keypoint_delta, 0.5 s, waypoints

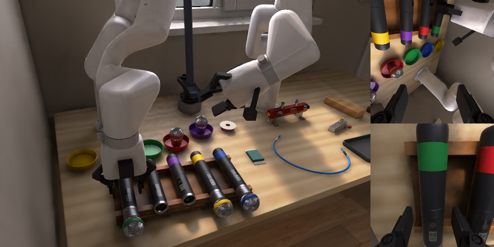R -130 517 534, -1 100 4, 96 0 29, 58. L 83 346 680, -80 59 5, -56 -73 -39, 72. Camera 585, 2 52 85, 100 -4 0

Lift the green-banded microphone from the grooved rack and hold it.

R499526501501499499501499499 L500500500
